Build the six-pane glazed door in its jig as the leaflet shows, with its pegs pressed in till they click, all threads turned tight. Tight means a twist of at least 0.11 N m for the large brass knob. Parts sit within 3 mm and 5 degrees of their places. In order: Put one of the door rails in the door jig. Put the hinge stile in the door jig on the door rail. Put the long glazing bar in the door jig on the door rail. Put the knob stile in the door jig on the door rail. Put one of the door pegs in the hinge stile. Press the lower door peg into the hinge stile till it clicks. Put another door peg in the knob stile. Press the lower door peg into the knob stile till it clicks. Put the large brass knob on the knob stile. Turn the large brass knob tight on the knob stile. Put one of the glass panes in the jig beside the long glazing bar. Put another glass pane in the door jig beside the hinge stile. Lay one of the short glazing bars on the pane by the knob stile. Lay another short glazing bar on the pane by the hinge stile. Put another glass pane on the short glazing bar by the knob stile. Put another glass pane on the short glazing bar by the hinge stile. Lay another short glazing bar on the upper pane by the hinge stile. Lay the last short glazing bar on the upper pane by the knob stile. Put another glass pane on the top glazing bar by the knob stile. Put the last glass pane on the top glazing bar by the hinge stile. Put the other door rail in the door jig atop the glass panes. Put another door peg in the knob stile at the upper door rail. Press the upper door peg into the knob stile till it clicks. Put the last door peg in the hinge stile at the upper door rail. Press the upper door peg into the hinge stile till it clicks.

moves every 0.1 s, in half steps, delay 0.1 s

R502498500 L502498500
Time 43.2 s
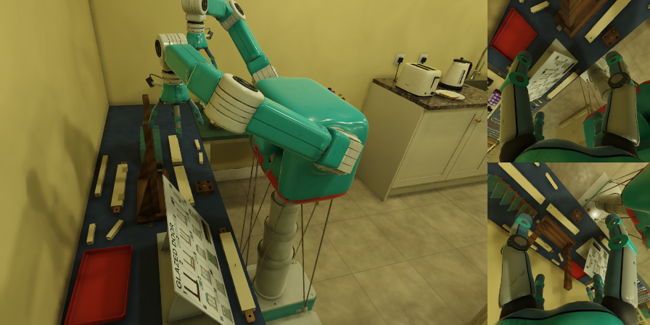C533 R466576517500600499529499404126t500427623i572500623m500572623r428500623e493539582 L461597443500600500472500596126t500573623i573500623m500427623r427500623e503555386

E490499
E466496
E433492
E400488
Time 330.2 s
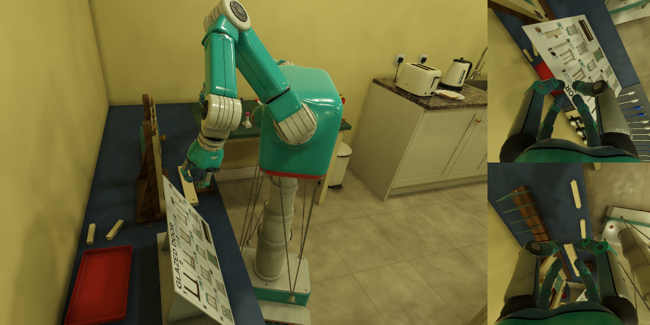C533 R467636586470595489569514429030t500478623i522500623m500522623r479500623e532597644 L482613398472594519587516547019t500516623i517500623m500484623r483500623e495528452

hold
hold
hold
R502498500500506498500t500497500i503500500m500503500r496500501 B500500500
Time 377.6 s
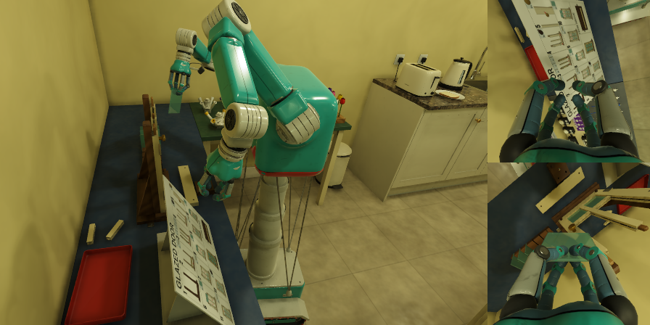C533 R442603535485594468418471451006t500489623i510500623m500509623r491500623e466587609 L493613386469594513576516563019t500516623i517500623m500484623r483500623e495528441

R489424421518468504500e468396411
R481434424520470502500i492499496r507499496e479402406
R473444427522468500500i492499496r508499496e489408401
R466456433524468498500e499414398
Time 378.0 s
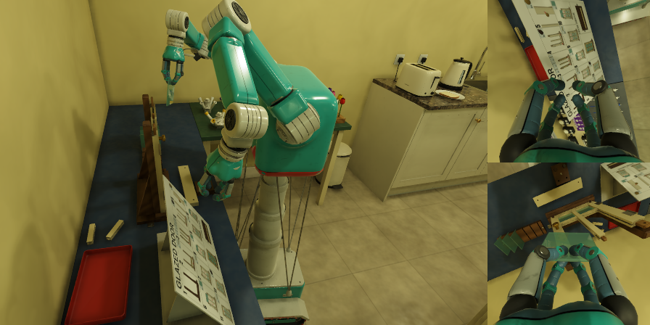C533 R439588518491597479433478429006t500489623i510500623m500509623r491500623e461566589 L493613386469594513576516563019t500516623i517500623m500484623r483500623e495528441

R463466442524472496500i492499496r507499496e506430396
R466474453523476494500t500505497i492499496r507499496e509448400
R469484463519478494500i492499496r507499496e512464411
R472496473513486495500i492499496r507499496e512476433
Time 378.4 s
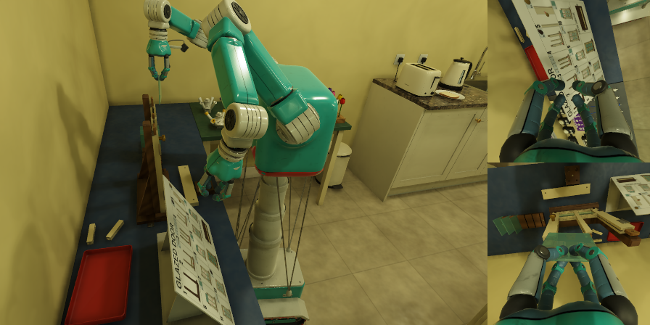C533 R432582507498600495449495414006t500490622i510500623m500509623r491500623e463554568 L493613386469594513576516563019t500516623i517500623m500484623r483500623e495528441

R475500484506494499500i492499496r507499497e510484457
R485500493502498500500i492499496r507499497
R494498497i492499496r507499497
Ri492499496r508499497
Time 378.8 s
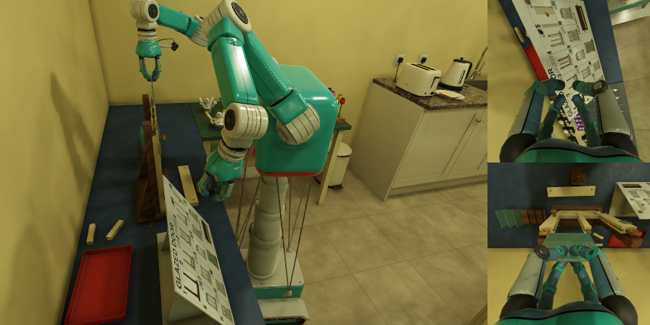C533 R427583503500600499453500412006t500490622i510500623m500509623r491500623e464552561 L493613386469594513576516563019t500516623i517500623m500484623r483500623e495528441

Ri492499496r507499496
Ri492499496r507499496
Ri492499496r507499496
Ri492499496r507499496
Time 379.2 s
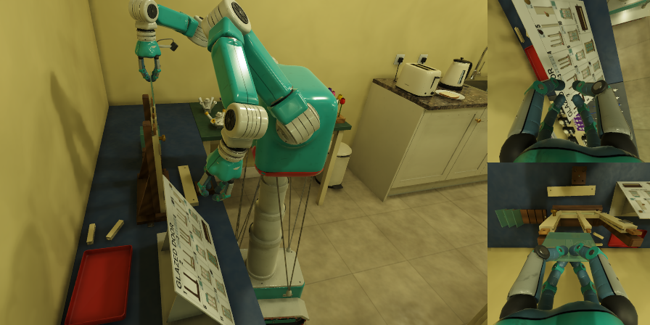C533 R427582503500600499453499412006t500490622i510500623m500509623r491500623e464552561 L493613386469594513576516563019t500516623i517500623m500484623r483500623e495528441

Ri492499496r507499497
R502500500i492499496r507499497
R500508498500500502500i492499496r507499497
R498518498500498504500i492499496r508499496
R498526498i492499496r508499496
